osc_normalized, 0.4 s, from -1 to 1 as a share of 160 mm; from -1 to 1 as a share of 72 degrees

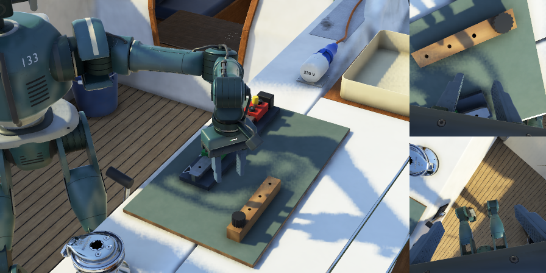R 449 -72 344, 0 0 -100, 0 -100 0, 110. L 462 438 108, 0 0 -100, 11 -99 0, 44. Base. Camera 1438 111 956, -78 22 -59, 29 96 -3

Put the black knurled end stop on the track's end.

[0.000, 0.000, 0.000, 0.000, 0.000, 0.000, -1.00, 0.465, -0.051, -0.079, -0.007, 0.002, 0.354, 0.20, 0.000, 0.000, 0.000]
